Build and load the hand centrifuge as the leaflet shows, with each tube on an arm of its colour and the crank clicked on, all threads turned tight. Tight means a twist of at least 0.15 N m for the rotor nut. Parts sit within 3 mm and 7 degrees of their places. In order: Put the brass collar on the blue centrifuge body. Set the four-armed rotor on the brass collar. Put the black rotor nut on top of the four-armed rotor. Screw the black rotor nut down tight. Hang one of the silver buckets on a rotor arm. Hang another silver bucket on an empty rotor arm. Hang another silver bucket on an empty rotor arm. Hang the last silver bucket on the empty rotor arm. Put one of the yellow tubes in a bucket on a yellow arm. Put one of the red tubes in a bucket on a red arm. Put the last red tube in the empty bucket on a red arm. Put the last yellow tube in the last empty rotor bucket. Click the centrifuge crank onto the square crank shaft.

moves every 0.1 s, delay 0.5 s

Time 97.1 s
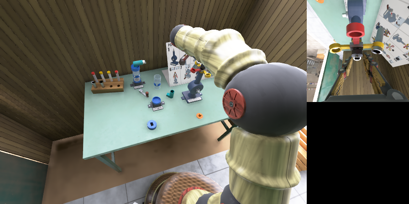C554 R577612394574564521472501596037e542540279

R452484496494489505500
R447492498494488505500
R445500500494488504500
R444503500494488504500
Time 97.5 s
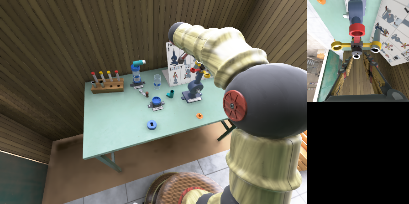C554 R574608393574564521471501596037e541539277

R444505500494488505500
R445506500495487505500
R445508501495487505500
R445510501495487504500
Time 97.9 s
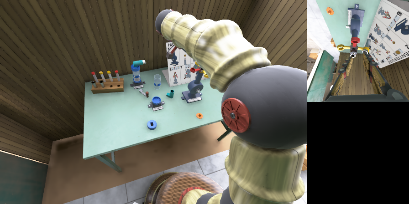C554 R555602392566570527457506590037e538537274

R445511502496487504500
R445512502496487504500
R445511501497486504500
R445512501497486504500
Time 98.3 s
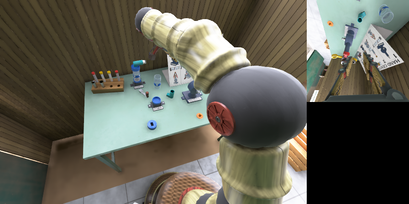C554 R531604393557576532442510581037e532538274

R446512502497486504500
R446513502497486504500
R446514502498486504500
R446514502498486504500
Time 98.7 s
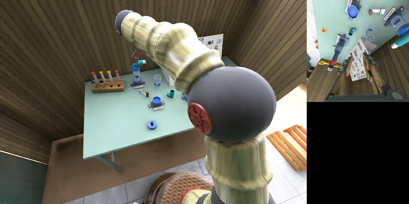C554 R507609394546581536427512567037e526540277

R446514503499486504500
R446515502499485503500
R446516502500485503500
R447516503500486503500
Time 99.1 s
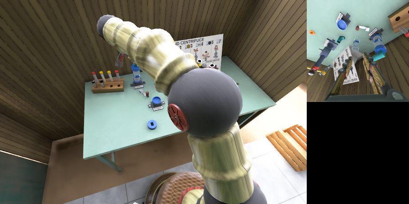C554 R484614395535585540415511551037e519544280

R447517503500486503500
R447517503500485503500
R448519503501485504500
R449520504502486504500
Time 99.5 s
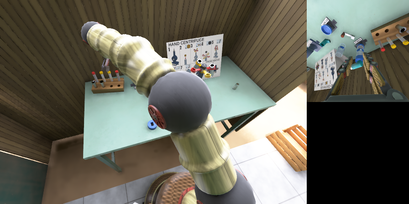C554 R461621396522587544406508532037e510548284

R453523505502486503500
R459525506502487502500
R473523505501491502500
R487518503501495502500
